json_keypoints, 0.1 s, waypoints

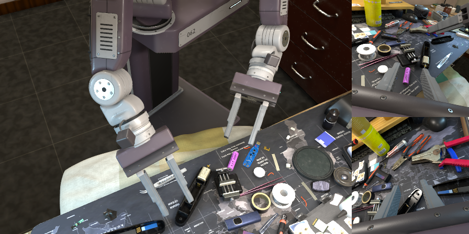R 480 -511 815, 73 -8 -68, -34 -90 -26, 44. L 467 -285 803, 33 -83 -46, -93 -37 0, 46. Camera 693 -736 1453, -44 46 -77, 72 70 1
{"right": {"points": [391.9, -501.3, 895.7, 490.8, -482.3, 823.0, 468.9, -540.4, 806.3]}, "left": {"points": [427.8, -185.6, 858.1, 436.6, -296.8, 802.9, 497.9, -272.5, 803.0]}}

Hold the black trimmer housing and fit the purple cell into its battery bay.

{"right": {"points": [391.8, -501.1, 894.5, 490.6, -482.0, 821.7, 468.7, -540.1, 805.0]}, "left": {"points": [427.6, -185.6, 856.9, 436.4, -296.8, 801.7, 497.8, -272.4, 802.0]}}
